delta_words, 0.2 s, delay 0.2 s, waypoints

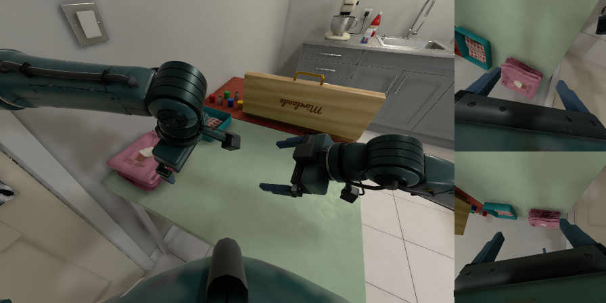R 113 310 285, -59 61 52, -43 31 -85, 110. L -97 284 286, -19 90 41, -42 30 -86, 110. Base. Head 0 43. Camera 1315, 0 68 73, 100 0 0

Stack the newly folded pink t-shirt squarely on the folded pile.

R right 9 up 2 near 5 tipright 1 L right 7 down 1 near 7 tipright 1 B500500500
